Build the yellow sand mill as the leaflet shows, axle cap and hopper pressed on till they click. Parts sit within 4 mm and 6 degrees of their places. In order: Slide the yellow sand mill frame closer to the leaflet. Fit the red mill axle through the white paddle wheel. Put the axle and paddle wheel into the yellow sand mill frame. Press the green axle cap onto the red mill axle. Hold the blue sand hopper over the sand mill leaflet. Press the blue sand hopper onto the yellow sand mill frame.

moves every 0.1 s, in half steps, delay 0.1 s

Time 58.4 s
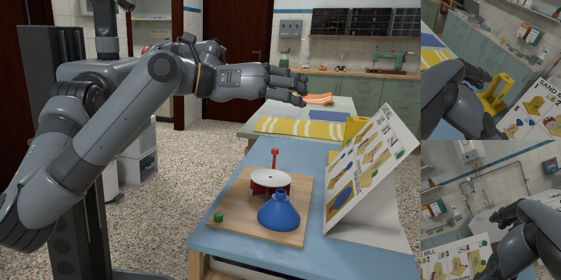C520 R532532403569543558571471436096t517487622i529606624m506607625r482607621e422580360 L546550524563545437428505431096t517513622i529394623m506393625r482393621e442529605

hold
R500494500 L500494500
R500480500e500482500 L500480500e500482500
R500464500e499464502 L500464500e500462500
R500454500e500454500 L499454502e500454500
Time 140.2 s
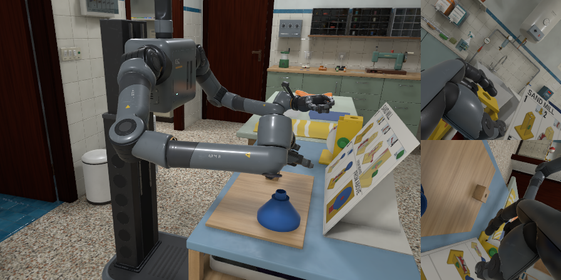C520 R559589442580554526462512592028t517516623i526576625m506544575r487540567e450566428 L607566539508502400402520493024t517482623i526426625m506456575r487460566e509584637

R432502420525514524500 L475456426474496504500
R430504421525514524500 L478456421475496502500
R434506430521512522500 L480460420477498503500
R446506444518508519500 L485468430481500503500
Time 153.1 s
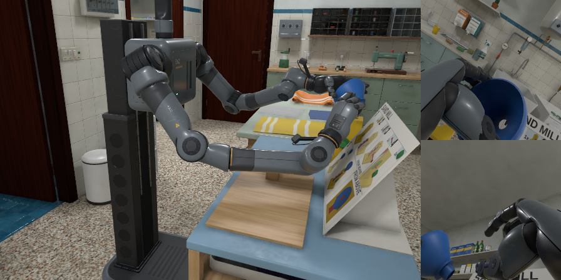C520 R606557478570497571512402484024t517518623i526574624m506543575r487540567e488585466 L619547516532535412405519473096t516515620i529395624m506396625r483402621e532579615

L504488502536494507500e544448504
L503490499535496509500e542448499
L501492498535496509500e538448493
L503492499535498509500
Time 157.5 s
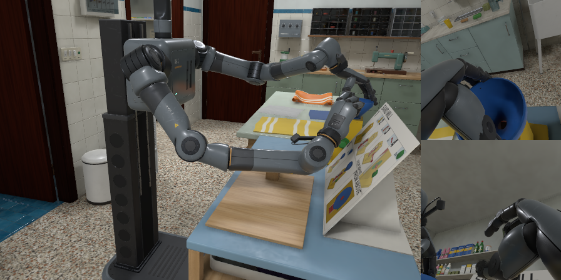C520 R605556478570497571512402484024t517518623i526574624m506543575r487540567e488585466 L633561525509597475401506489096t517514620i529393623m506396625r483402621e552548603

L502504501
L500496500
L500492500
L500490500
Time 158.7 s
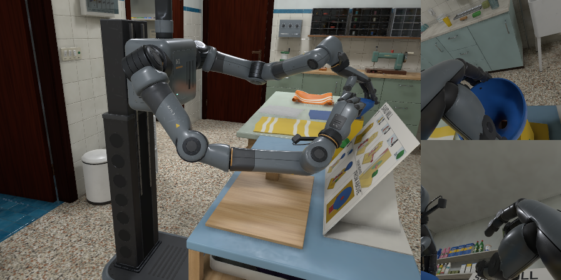C520 R606557478570497571512402484024t517518623i526574624m506543575r487540567e488585466 L633560525507597476401504489096t517513621i529392623m506394624r483401621e552547603

hold
L497496501
L497498501
L497500501
L497502501t499489502i498517505r500501500
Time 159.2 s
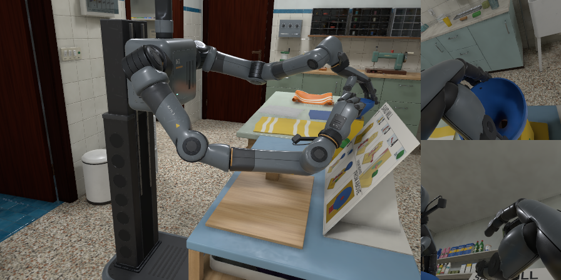C520 R606557478570497571512402484024t517518623i526574624m506543575r487540567e488585466 L633560525507597476401505489096t518514621i529392622m506394625r483402621e552547603

Lt499494501i499509503m500505500
L500502500t500499500i500501500m500501500r500501500
Lt500501500i500499500m500499500r500499500
Lt500501500i500498499m500498500r500498500
L499502502t501500500i500497498m500497499r500497500
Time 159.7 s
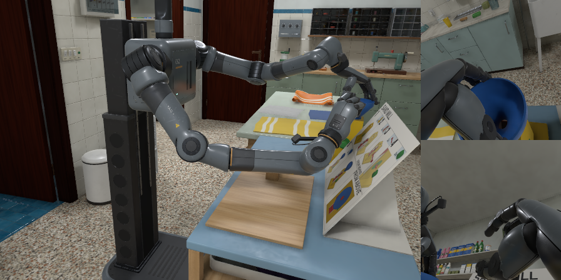C520 R605557478570497571512402484024t517518623i526574624m506543575r487540567e488585466 L633561525507597476401505489096t518518620i529391622m506393624r483401621e552547603

Lt501500500i500496498m500497499r500497500
Lt500505498i501489493m500493496r499488497
Lt499510494i502485489m500488493r499485494
Lt499515491i502482485m500486490r499486493
Lt499508495i501490491m500491494r499489493
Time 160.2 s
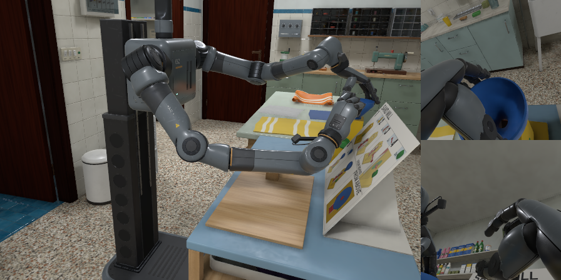C520 R606557478570497571512402484024t517518623i526574624m506543575r487540567e488585466 L633561525507597476401504489096t518526616i531379615m506382619r481387617e552547603

Lt500502499i500500499m500497498r499492495
Li499506504
L500488500t500499501i499506504
L500468500
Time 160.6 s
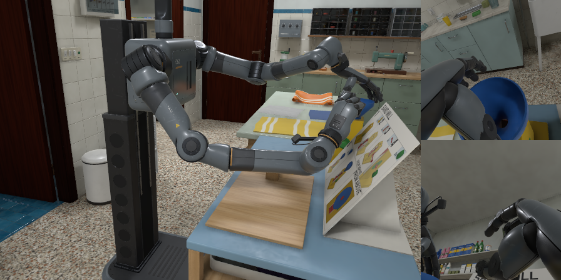C520 R606557478570497571512402484024t517518623i526574624m506543575r487540567e488585466 L633561525507597476401504489096t517530613i531377612m506377615r480378611e552547603

R499498497 L498448506e506474502
R496498494 L493438517e504474511
R490498489 L484442537e500482530
R483500479 L471458566e492496560
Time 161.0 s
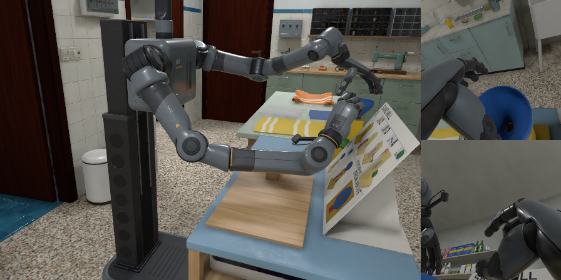C520 R605556477570497571512402484024t517518623i526574624m506543575r487540567e487585465 L632550528507597476401504489096t517529615i531379613m506377615r480378611e553542605

R480500472 L462474588e483508580
R477500468 L458480597t499501499e474512589
R478500471 L459484594
R481500474 L466486579499500502500
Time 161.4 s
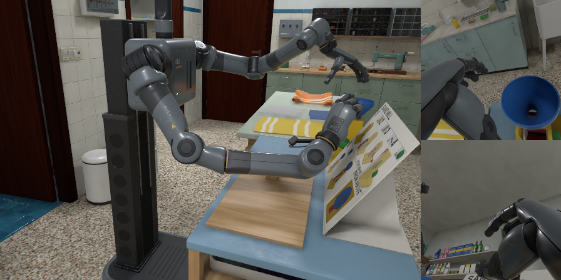C520 R601556471570497571512402484024t517518623i526574624m506543575r487540567e483586462 L623544546508597476401505489096t517529614i531379613m506377615r480378611e548544623

R486500481 L476490555
L488496528
hold
hold
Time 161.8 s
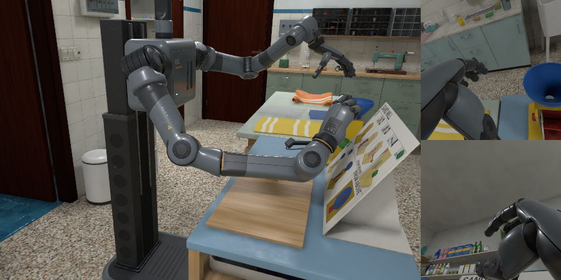C520 R598556468570497571512402484024t517518623i526574624m506543575r487540567e482586460 L619542556507597475401505488096t517530614i531379613m506377615r480378611e545545629

hold
hold
hold
hold
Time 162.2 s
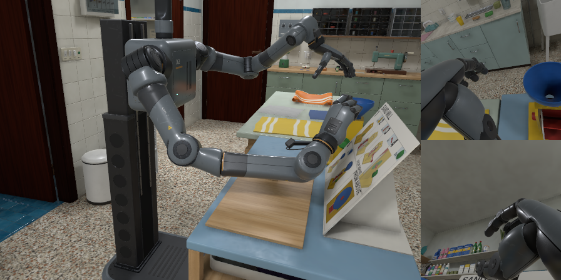C520 R599556468570497571512402484024t517518623i526574624m506543575r487540567e482586460 L619543556507597476401504488096t517530614i531379613m506377615r480378611e545545629

hold
hold
hold
hold
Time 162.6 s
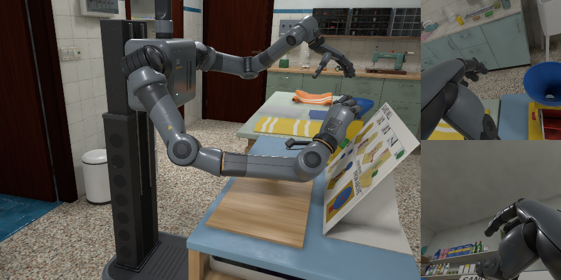C520 R599556468570497571512402484024t517518623i526574624m506543575r487540567e482586460 L619543556507597476401504488096t517530614i531379613m506377615r480378611e545545629

hold
hold
hold
hold
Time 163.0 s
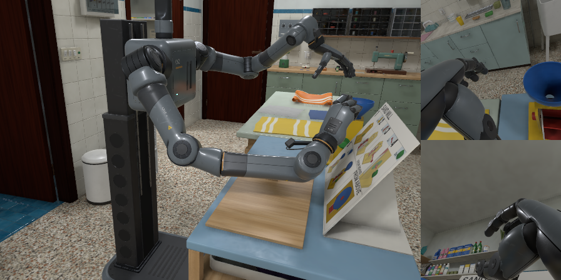C520 R599556468570497571512402484024t517518623i526574624m506543575r487540567e482586460 L619543556507597476401504488096t517530614i531379613m506377615r480378611e545545629

done
